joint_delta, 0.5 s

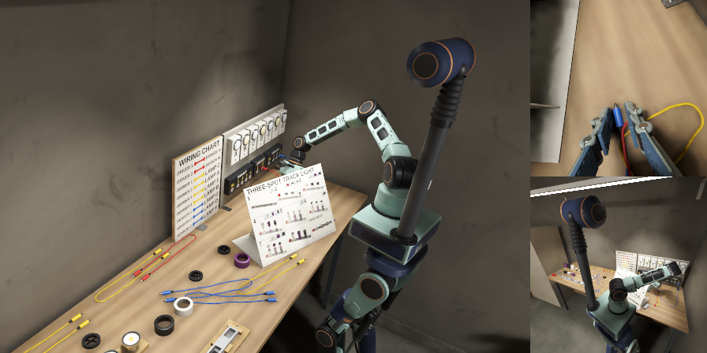R joints 44 72 43 84 -22 48 -102, 546 -26 24, -6 46 -89, 99 13 0, 23. Torso joints 431. Base. Camera -420 1309 1036, 55 -68 -48, -74 -67 10

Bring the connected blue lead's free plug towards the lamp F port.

R499502492501491486501477 T499 B500500500
